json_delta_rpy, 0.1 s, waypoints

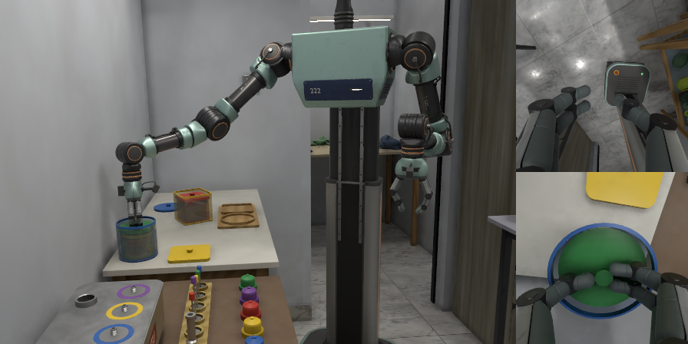R 514 -546 900, 4 4 -100, 74 67 5, 16, tips 0 -17 128, 12 17 130, -12 16 130. L 262 256 972, 0 0 -100, 0 -100 0, 31, tips 0 24 146, 12 -23 147, -12 -23 147. Base. Camera 1564 411 1323, -88 -43 -19, -44 90 -3

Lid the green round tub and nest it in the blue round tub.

{"right": {"position": {"x": -1.9, "y": 4.5, "z": 21.4}, "rotation": {"roll": 0.0, "pitch": -0.1, "yaw": 0.0}, "grip": 0.25, "thumb": {"thumb_x": 0.0, "thumb_y": -8.0, "thumb_z": 1.0}, "index": {"index_x": 0.0, "index_y": 6.7, "index_z": 0.8}, "middle": {"middle_x": 0.0, "middle_y": 8.0, "middle_z": 0.7}}, "left": {"position": {"x": 0.1, "y": -0.3, "z": 0.1}, "rotation": {"roll": 0.0, "pitch": -0.1, "yaw": 0.0}, "thumb": {"thumb_x": 0.0, "thumb_y": 0.7, "thumb_z": 0.5}, "index": {"index_x": 0.0, "index_y": 0.0, "index_z": 0.4}, "middle": {"middle_x": 0.0, "middle_y": 0.0, "middle_z": 0.4}}, "base": {"forward": 0.1, "left": 0.0, "turn_left": 0.0}}
